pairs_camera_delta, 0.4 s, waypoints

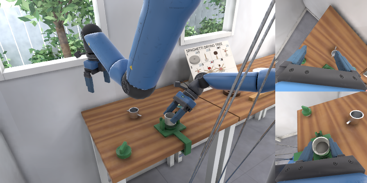R 150 118 812, -66 75 6, -36 -38 85, 52. L -172 -32 789, 2 86 52, 55 -44 71, 94. Camera 532, -7 -90 -43

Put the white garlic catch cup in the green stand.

R: position x=-1 y=+6 z=+5 grip=-12 | L: position x=+0 y=+0 z=+0
